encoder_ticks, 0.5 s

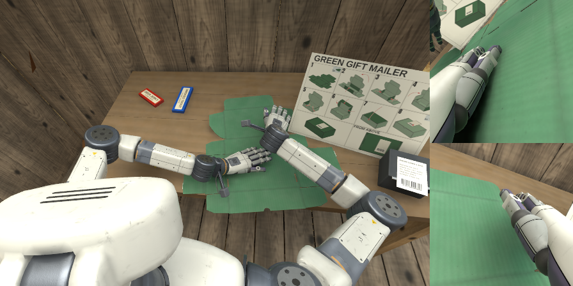R joints 58 45 -66 105 21 -69 84, 653 -193 816, 33 17 -93, 91 -33 26, 30, tips 56 104 75, 27 143 97, 5 153 102, -17 144 97, -40 123 85. L joints 82 18 -110 106 18 -35 73, 481 -130 748, 19 -27 -95, -52 79 -33, 34, tips 55 -105 73, 27 -148 91, 4 -159 95, -18 -149 92, -40 -124 83. Torso joints 563. Base. Camera 44 -145 1533, 58 17 -80, 15 -98 -10
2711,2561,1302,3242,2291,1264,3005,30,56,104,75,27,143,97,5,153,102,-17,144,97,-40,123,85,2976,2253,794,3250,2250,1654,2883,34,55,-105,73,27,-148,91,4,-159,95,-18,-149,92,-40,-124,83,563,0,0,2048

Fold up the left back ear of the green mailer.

2704,2587,1310,3248,2304,1282,2996,30,56,104,75,27,143,97,5,153,102,-17,144,98,-40,124,85,3006,2219,748,3220,2339,1664,2862,18,56,-102,77,28,-135,106,5,-138,116,-18,-136,106,-39,-120,88,562,0,0,2048
